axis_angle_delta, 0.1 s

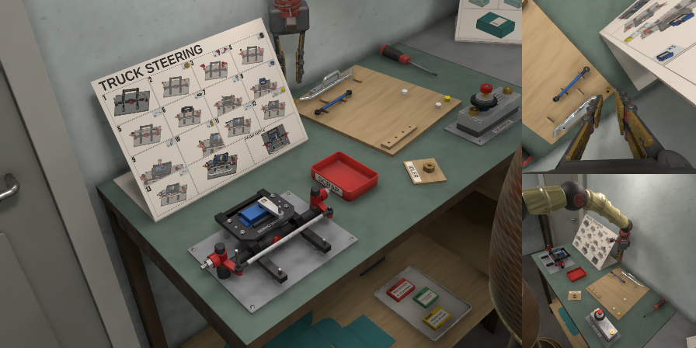R 807 68 980, 0 0 -100, 48 88 0, 25. Base. Camera -200 773 1621, 68 -40 -61, -55 -83 -7

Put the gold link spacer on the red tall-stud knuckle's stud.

position: 0.0 0.0 -0.2
base: 0.0 0.0 0.0
